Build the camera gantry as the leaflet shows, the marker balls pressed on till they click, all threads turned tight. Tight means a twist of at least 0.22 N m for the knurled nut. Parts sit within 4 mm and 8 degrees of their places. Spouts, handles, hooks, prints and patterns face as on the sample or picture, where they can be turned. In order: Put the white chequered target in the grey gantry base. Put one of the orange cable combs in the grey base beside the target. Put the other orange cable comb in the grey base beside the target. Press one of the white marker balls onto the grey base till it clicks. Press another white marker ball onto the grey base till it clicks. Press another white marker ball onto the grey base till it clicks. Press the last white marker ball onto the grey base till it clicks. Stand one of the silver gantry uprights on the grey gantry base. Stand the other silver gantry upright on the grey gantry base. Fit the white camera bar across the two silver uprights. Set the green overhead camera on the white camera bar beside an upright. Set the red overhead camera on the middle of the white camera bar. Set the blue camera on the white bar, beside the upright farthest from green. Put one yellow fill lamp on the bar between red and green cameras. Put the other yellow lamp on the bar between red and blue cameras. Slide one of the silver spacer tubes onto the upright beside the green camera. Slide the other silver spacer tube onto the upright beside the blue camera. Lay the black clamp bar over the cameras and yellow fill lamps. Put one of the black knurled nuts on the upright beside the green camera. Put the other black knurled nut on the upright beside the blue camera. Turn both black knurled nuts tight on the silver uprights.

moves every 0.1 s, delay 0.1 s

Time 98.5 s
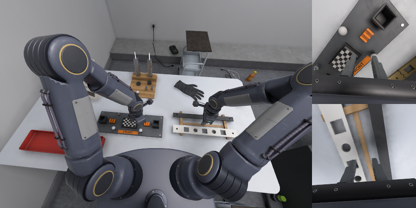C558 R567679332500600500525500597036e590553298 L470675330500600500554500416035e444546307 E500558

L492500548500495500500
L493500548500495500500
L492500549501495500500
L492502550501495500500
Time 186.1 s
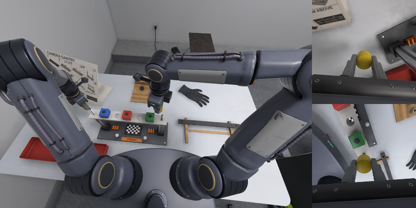C558 R496620321501600500538500593032e567541295 L391662347500600500580500440032e423547303 E500558

R456515501
R464518500
R478521499
R491524499
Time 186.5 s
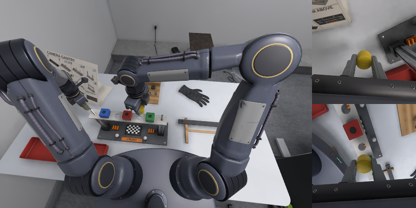C558 R476627321501600500538500593032e550546307 L391662347500600500580500440032e423547303 E500558

R499522500
R501518500
R501510499
hold
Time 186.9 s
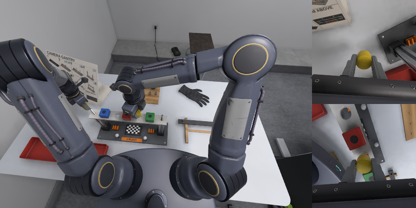C558 R473636321500600500538500593032e546549311 L391662347500600500580500440032e423547303 E500558

hold
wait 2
R502500499
R503500499 L503499499
hold
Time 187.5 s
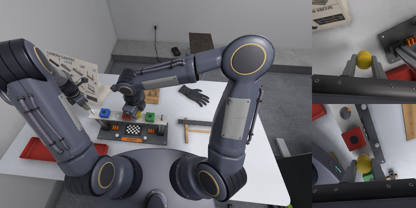C558 R474637321500600500538500593032e545549311 L391662347500600500580500440032e423547303 E500558

hold
hold
hold
R501501499
R501504499e500504505
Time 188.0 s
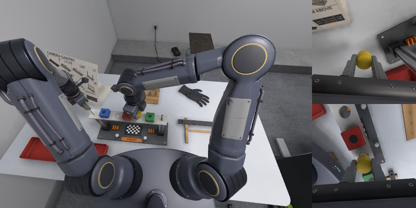C558 R474637321500600500538500593032e546549311 L392662347500600500580500440032e423547303 E500558

R501506499
R501505499
R501505499
R501505499
